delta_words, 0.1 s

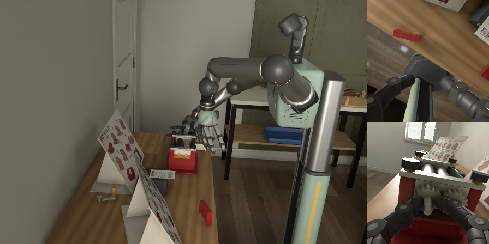R 67 813 1918, -4 -1 -100, -96 -26 4, 15, tips 0 -17 145, 23 103 129, 0 16 146, -23 103 129. L 119 601 1376, 1 100 0, -47 0 88, 34, tips 0 27 145, 23 -103 129, 0 -25 147, -23 -103 129. Base. Camera 909, 2 35 94, 100 -6 0

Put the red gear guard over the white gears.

R right 0 tipaway 0 open 1t500499500i500500500m500501501r500500500 L right 0 close 1t500499500i500500500m500500500r500500500 B500500500
